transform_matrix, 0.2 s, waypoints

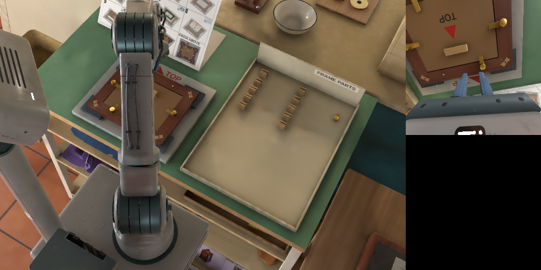R 546 290 89, 0 0 -100, 14 99 0, 25. Base. Camera -280 -302 1319, 47 22 -85, 49 -87 4
matrix: -0.990 0.141 0.001 0.546 0.141 0.990 0.001 0.290 -0.001 0.002 -1.000 0.089; gripper: 0.025
base: 0.000 0.000 0.000

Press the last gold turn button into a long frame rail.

matrix: -0.910 0.414 0.002 0.562 0.414 0.910 0.001 0.235 -0.001 0.002 -1.000 0.093
